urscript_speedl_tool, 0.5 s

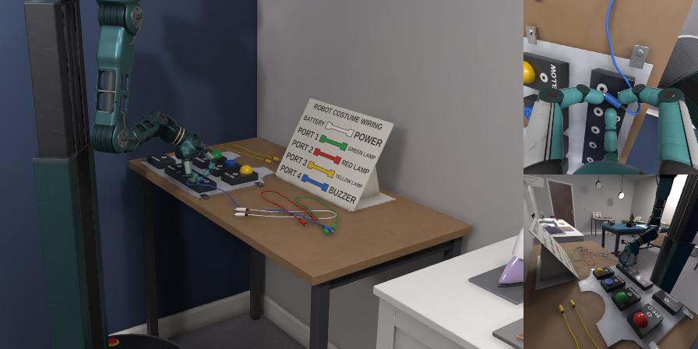R -201 783 2212, 30 95 8, -92 31 -23, 25, tips 0 -20 137, 18 10 136, -18 10 136. Base. Camera 825, 0 33 94, 100 0 0

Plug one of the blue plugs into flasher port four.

speedl(in_tool([-0.005, 0.000, 0.010, 0.00, 0.00, 0.00]), a=5)
rq_move(213)
set_thumb([0.000, 0.000, 0.000])
set_index([0.000, 0.000, 0.000])
set_middle([0.000, 0.000, 0.000])
set_base([0.000, 0.000, 0.000])
